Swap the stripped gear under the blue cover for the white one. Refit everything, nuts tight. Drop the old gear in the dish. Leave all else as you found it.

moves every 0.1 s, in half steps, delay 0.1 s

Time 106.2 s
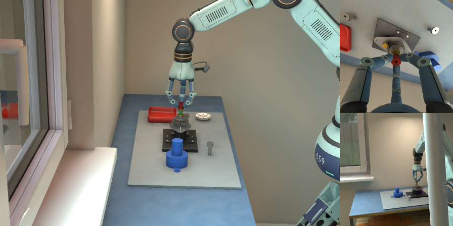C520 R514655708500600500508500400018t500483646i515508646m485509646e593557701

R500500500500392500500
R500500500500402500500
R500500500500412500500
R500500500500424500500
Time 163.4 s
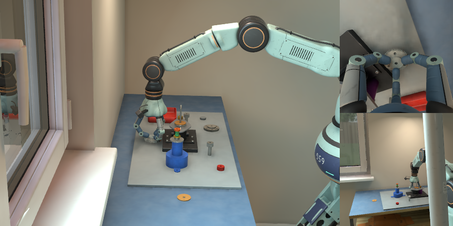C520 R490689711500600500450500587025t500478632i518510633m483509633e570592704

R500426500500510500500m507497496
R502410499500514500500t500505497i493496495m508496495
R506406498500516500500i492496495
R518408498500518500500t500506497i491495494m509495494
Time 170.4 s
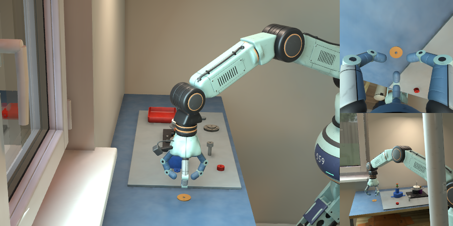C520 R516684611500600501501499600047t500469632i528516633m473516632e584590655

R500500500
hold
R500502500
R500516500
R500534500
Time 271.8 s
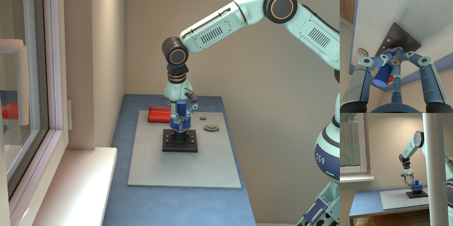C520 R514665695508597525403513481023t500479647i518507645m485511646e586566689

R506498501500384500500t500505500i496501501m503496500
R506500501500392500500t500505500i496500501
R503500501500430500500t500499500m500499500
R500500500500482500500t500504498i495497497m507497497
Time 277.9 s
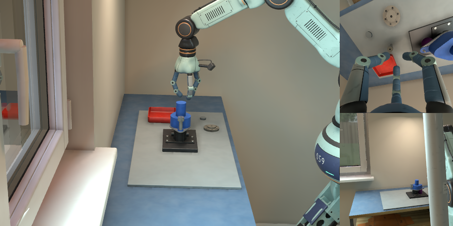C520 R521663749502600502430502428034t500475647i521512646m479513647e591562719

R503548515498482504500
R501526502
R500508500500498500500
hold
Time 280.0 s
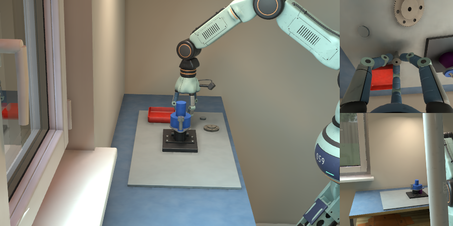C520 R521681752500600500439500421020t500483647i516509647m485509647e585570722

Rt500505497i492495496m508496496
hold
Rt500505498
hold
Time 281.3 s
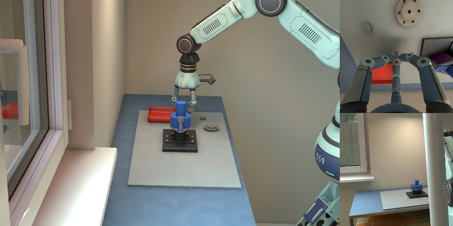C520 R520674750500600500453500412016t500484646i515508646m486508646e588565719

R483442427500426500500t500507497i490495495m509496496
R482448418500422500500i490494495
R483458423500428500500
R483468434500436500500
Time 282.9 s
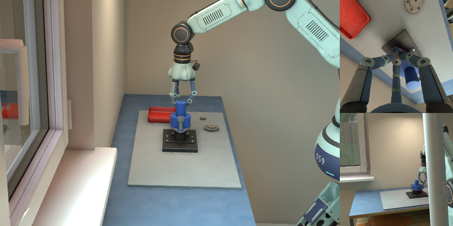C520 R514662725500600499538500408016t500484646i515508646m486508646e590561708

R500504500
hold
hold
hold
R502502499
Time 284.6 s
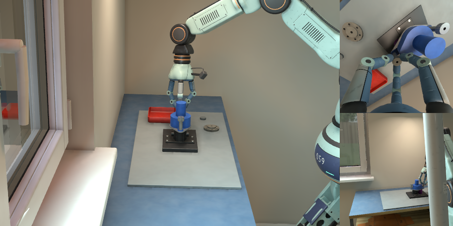C520 R514664726500598481402496478016t500484646i515508647m487508646e588564714

R502500499500614478500
R501500497500614478500
R501500497498616479500i487495494
R501500497498614479500
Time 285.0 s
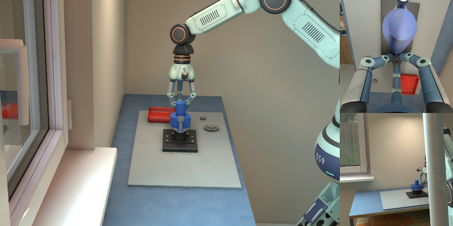C520 R514664726500598482420511559016t500484646i515507647m487508645e588563714

R499500498499614477500
R499502498499614477500
R500502500500616478500
R500500500500616478500
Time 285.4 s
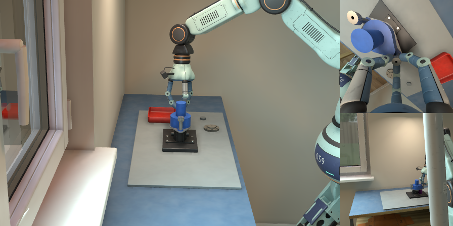C520 R514664726500598481484519597016t500483646i515507646m487508645e588564714

R500500500500614478500t500508496i488496494m507495496
R500502500500616478500
R500500500500616478500
R502500499500616478500i490496496m509496496
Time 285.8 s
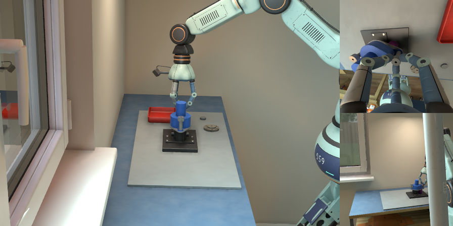C520 R514664726500598481565514575016t500483646i514507645m486507646e588564714

R502500499500616478500
R500500500500614478500
R500502500498606479500
R502502499498568487500
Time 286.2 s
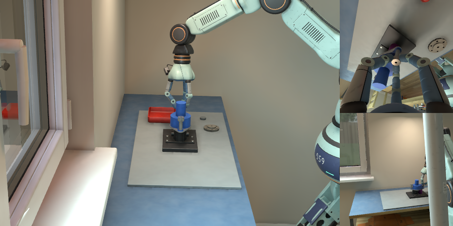C520 R514664725500598481600498491016t500484646i514508645m485508647e588564714

Rm511495495
hold
hold
Rt500507497i491496496m510495495
R502500499500492500500t500503499i496498499m504498498
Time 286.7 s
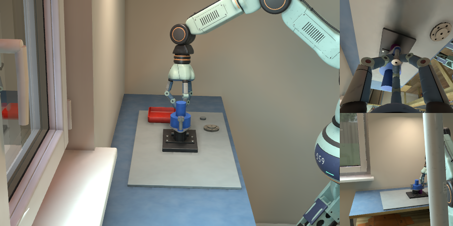C520 R514664725500598481598496480016t500484646i514508646m485508647e588564714

R502500499500454507500t500499500i501500500m499500500
R500500500499412517500t500498500i502501500m498502500
R500500500500392522500t500496500i504502500m497503500
R500500500500390522500m497503500
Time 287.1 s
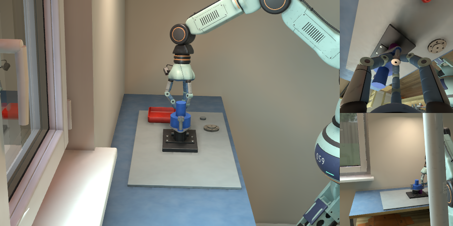C520 R514664726500598481597504523021t500481646i515510646m484508647e588564714

R500500500499392520500
R500500500499388520500t500499500i502501500m497502500
R500500500500390522500t500499500
R500500500500390522500i502501501m499501500
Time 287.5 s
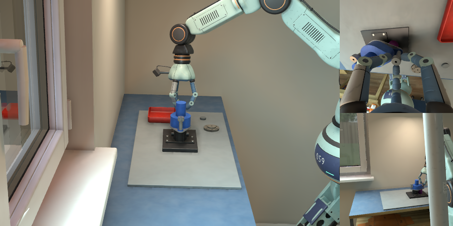C520 R514664725500598481539517590028t500479646i518511646m480511647e588564714

R500500500500390522500t500499501
R500500500499392520500
R500500500500390522500t500499500
R500500500500388522500
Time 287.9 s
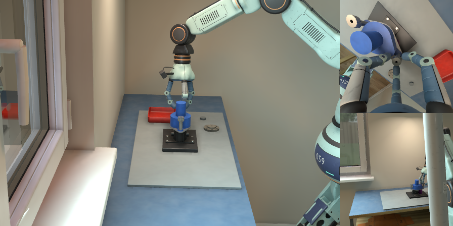C520 R514664725500598481458517589030t500478647i520511647m480512647e588564714

R500500500502392521500
R500500500500392519500
R500500500499390520500
R500500500500390522500
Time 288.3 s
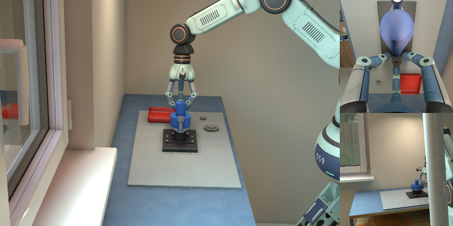C520 R514664725500598481405506530030t500477646i520511647m480512647e588564714

R500500500500390522500
R500500500499390520500
R500502500499390520500
R500500500502392521500
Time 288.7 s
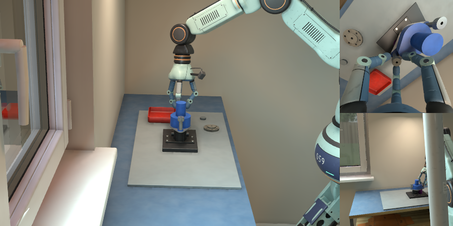C520 R514664725500598481409492460030t500477646i520511647m480512647e588564714

R500500500502392521500
R500500500500390522500
R500500500499392520500
R500500500500390522500
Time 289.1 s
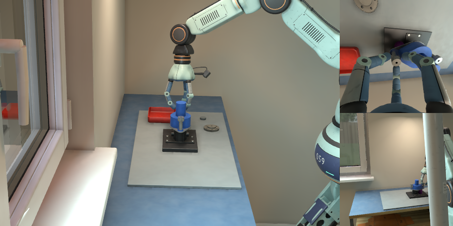C520 R514664725500598481478481404030t500477646i520511647m480512647e588564714

R500500500500390522500
R500500500500392522500t500504500i495497500m505497500
R500500500500392522500
R500500500500396519500t500504500m505497499
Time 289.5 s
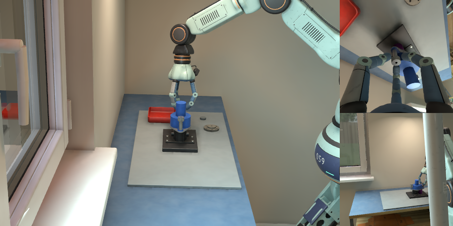C520 R514664725499598480557484420024t500480646i517510647m483510647e588564714

R500500500501434512500t500505500i495497499m505497499
R500500500499484503500i497498500
R500500500500544493500t500501499i498499499m502499499
R500500500501588483500t500503498i494496497m506497497
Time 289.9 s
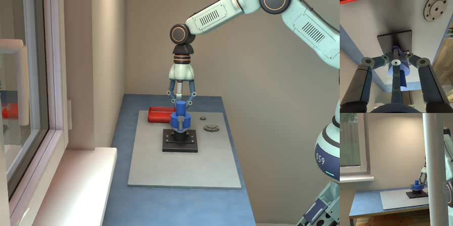C520 R514664725500598481569486429019t500482647i515508647m485509647e588564714

R500500500501606480500t500507496i490494494m510494494
R500500500501608480500t500508496i489494494m510493494
R501500502500608478500m509492495
R501498502498610479500
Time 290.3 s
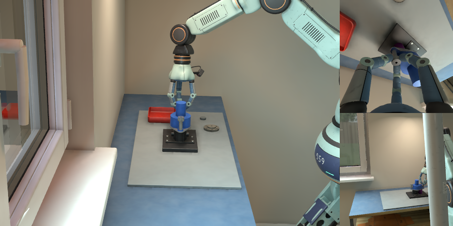C520 R514664725500598481495481402016t500483646i514508646m487509646e588564714

R501498502498610479500t500507497
R503498501500608478500i489494494
R503500501500610478500
R503500501500608478500
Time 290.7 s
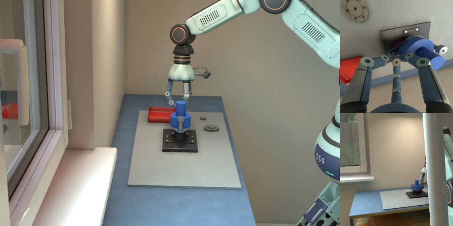C520 R514664725499598481423487437016t500483646i514508647m487509646e588563714

R503498501500610478500
R503500501500610478500
R503500501498612479500m507491496
R503500501497610478500
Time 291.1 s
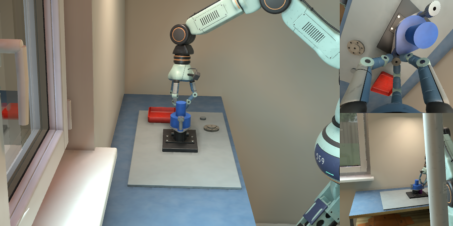C520 R514664726499598482401502514016t500483646i514508647m488509645e588563714

R502500499497610478500
R503500498500610478500
R503500498500610478500m506492497
R503500498498610479500
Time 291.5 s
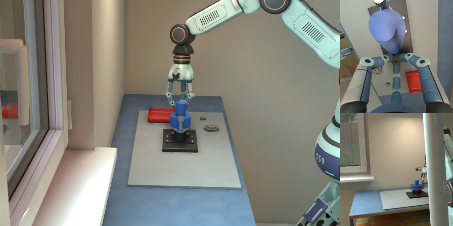C520 R514664726500598482436514575016t500483646i514508646m487508645e588564714

R503500498498610479500
R503500498498610479500
R501500497499610477500
R501500497500610478500
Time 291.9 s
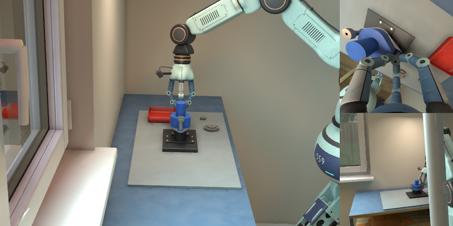C520 R514664726500598481513519597016t500482646i513507646m487508646e588563714

R501500497498610479500
R501500497498610479500
R501500497500610478500
R499500496500610478500t500509496i492494496
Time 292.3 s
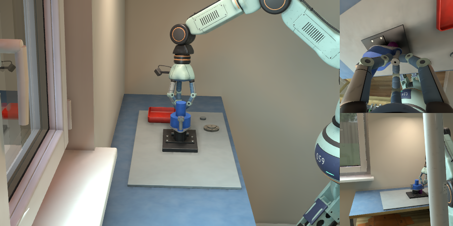C520 R514664726500598481588509547016t500482646i512508645m486507646e588564714

R499500496498610479500
R499500498500602481500
R499500498499564488500
R499500498499524496500m509492494
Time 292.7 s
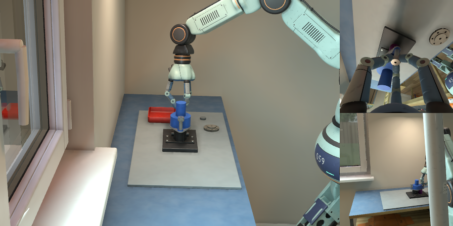C520 R514664726500598481598497481016t500483646i513508646m486508647e588564714

hold
hold
Rt500506498i494495497m506494496
R499500498501490502500t500502499i498498499m502498499
R499500498501454509500t500499500i501501500m499501500
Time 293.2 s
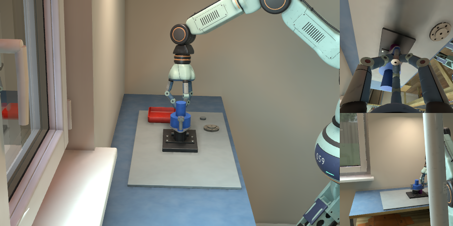C520 R514664726500598481598497482017t500483646i513508646m486508647e588564714

R499502498498414516500t500497500i503501500m497502500
R500502500499394520500t500495500i504501500m496502500
R500502500499392520500
R500500500499392520500t500499500i503501500m497502500
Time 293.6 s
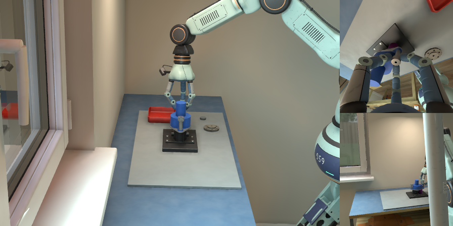C520 R514664725500598481585510551025t500478646i517510646m482510647e588564714

R500500500500390522500m498502500
R498500501500390522500t500500501i502501500
R500500500500390522500t500499500
R500500500499392520500t500499500
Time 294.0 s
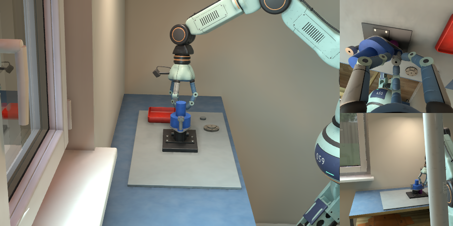C520 R514664725500598481519519596029t500478647i519511646m480511647e588564714

R500498500499390520500
R500500500500390522500
R500500500500392522500
R500500500500392522500
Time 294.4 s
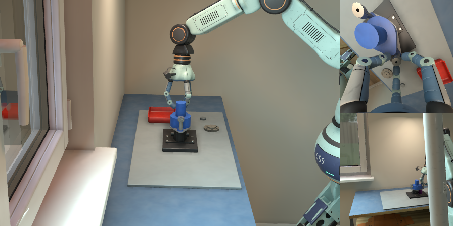C520 R514664725500598481441515579029t500477646i519511646m480511647e588564714

R500500500500390522500
R501500502500392519500
R500500500500390519500
R500500500500390522500
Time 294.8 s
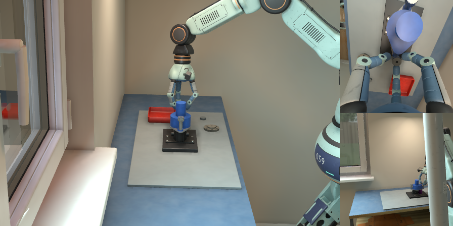C520 R514664725500598481400502510029t500477646i519511646m480511647e588564714

R500500500500390522500
R500500500500390522500
R500500500499392520500
R500500500502390521500
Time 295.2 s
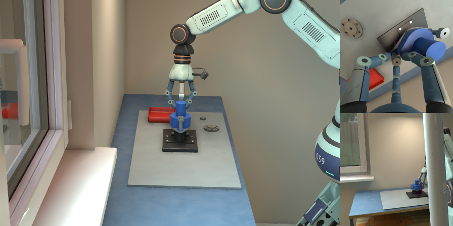C520 R514664725500598480425487435029t500477646i519511646m480511647e588564714

R500500500502390521500
R500500500499392520500
R500500500499392520500
R500500500500390522500
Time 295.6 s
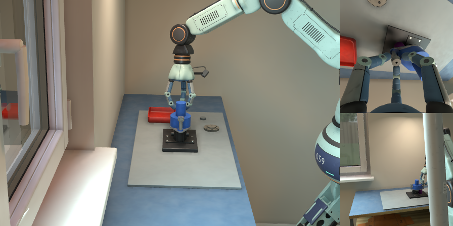C520 R514664726500598480499480402029t500477646i519511646m480511647e588564714

R500500500500388522500t500505500i497498500m505497499
R500500500500390522500
R500500500500400519500i497498500m505497500
R500500500501436512500t500505500i496498500m504498500
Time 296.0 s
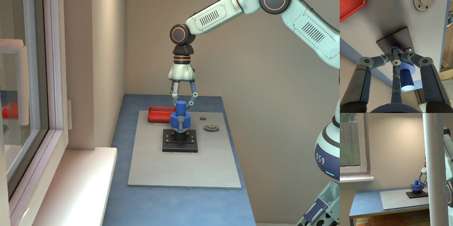C520 R514664726500598481572487432021t500482646i517510646m484509646e588564714

R500500500501484504500t500502500m504498500
R500500500500542493500t500499500i496498501m500500499
R502500499499588484500t500503498i497498498m505497497
R500502500500608478500t500507497i493496496m508494496
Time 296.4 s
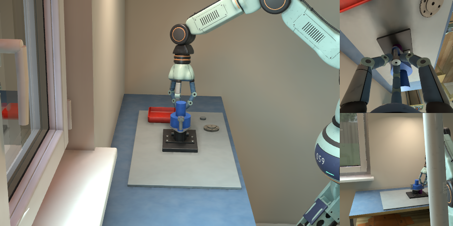C520 R514664725500598481554484417019t500482647i514508647m486509646e588564714

R500500500500608478500t500510496i491495494m511491494
R500500500501608480500
R501500502501610480500m509491495
R501500502498610479500
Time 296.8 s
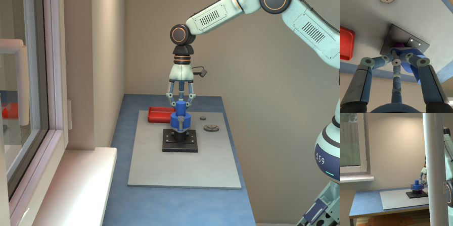C520 R514664725499598481474482405016t500483646i514508646m487509646e588564714

R501500502498610479500i491495495
R501500502500610478500
R502500499500610478500m507490495
R503500501499610477500
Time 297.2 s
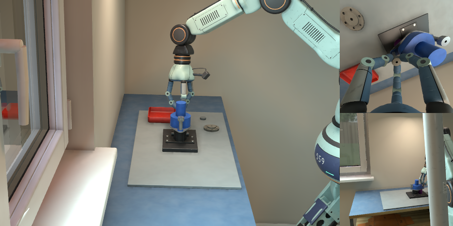C520 R514664725499598482417489446016t500484646i514508646m488509646e588563714

R503500501497608478500
R503500501498610479500
R504500499500610478500i490495494m505490496
R503500498500610478500
